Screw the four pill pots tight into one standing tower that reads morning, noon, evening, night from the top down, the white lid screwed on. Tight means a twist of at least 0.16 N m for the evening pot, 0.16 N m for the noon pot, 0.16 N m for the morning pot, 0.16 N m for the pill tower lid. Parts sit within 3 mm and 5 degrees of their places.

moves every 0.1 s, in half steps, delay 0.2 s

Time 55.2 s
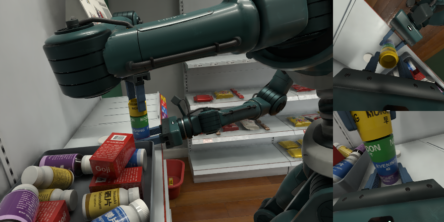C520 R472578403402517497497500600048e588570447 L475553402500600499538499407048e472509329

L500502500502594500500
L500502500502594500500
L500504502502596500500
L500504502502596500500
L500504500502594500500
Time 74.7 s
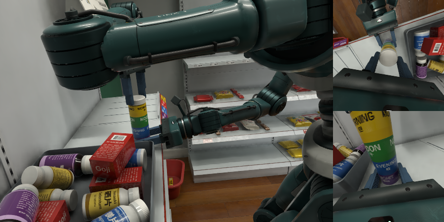C520 R472578403402517496496500600048e588571447 L475548402500600499431499427049e472507330

L500504500502592498500
L500504500502564500500
L500504502502528500500
hold
hold
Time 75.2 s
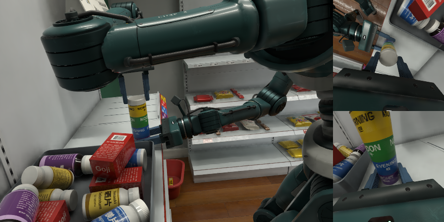C520 R472578403402517496496500600048e588571447 L475548402500600500402500482049e472507329

L500504500500500498514
L500504500500500500513
L500500500500498500500
hold
hold
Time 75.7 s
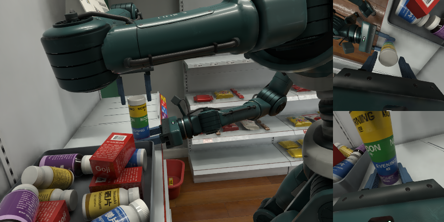C520 R472578403402517496496500600048e588571447 L475549402500600500402500482062e472507329

L500498500500488500500
L500496500500470500500
L500496502500444500500
L500498502500422500500
L500500500500408500500
